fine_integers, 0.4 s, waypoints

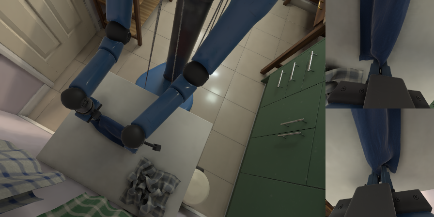R 561 -169 811, 0 0 -100, 100 -7 0, 13. L 581 66 811, 0 0 -100, -100 8 0, 10. Base. Camera 605 140 1521, -30 -6 -95, -45 89 8
56085,-16921,81058,23001,21387,-22,1294,58074,6582,81058,21353,-23034,5,996,0,0,0

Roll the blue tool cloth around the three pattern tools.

55868,-17005,83186,22790,21613,-17,956,57312,6472,83254,21646,-22776,-102,763,-5,11,1
